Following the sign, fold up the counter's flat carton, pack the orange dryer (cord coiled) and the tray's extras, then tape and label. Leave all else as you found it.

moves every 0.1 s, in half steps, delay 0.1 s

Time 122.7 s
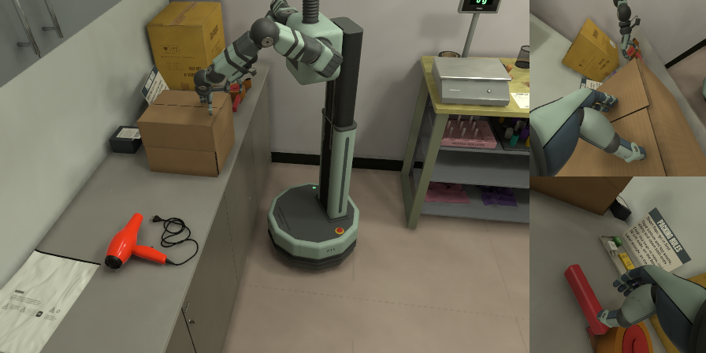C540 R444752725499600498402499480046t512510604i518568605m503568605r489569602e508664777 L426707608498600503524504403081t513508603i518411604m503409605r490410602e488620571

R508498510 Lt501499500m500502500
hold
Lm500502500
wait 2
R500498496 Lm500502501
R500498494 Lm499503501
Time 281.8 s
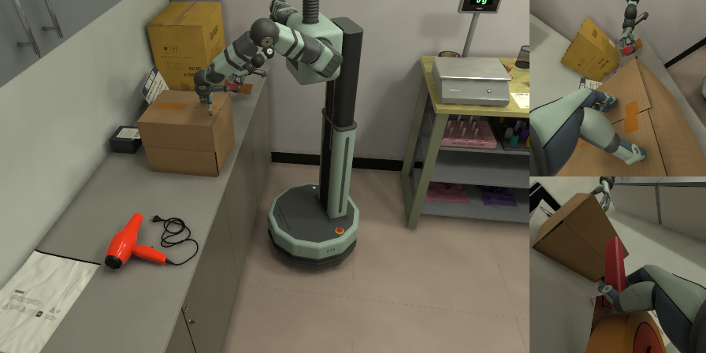C540 R443742711459582460439443446000t536537598i514551605m504538601r490540599e505665777 L426707608498600503524503403081t513509602i518411604m504411605r489410602e487620572

R497548545534496477500
R500552546534496477500 Lm499499500
R502556545534496477500
R503558538534496477500
R503556529534496477500
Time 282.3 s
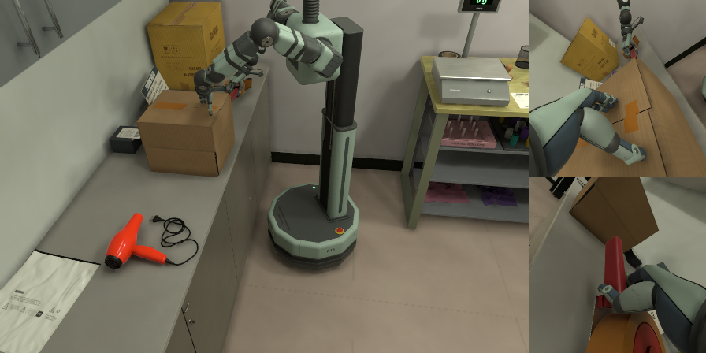C540 R443756723479596485433474431000t536537598i514551605m503538601r490540599e504664777 L426707608498600503524503403081t513509602i518411604m503411605r489410602e487620572

R503548518529496481500
R505538511524496485500
R504520505 Lt500498500
R503504501507500497500
Lm499499500
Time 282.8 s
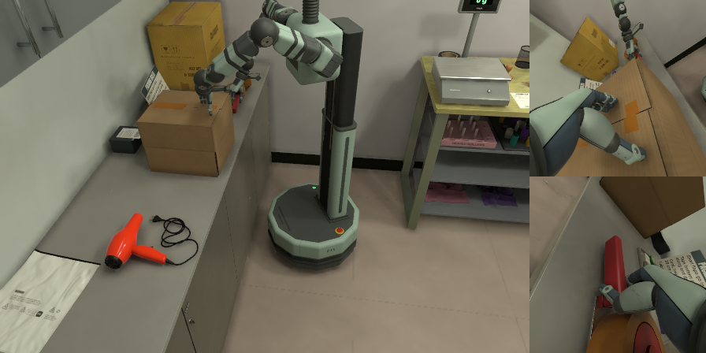C540 R444768729493600505433499426000t536537598i514552605m503539601r490540599e495665775 L426707608498600502524503403081t513509602i518411604m503411605r489410602e487620572

hold
Lm499499500
hold
R498498496
R498500494502500499500
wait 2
